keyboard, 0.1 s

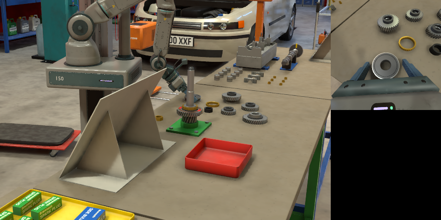R 130 598 2089, 70 71 8, 12 0 -99, 94. Base. Camera 1420, 0 30 95, 100 -1 0

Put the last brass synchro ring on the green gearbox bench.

> a6 r16 s3
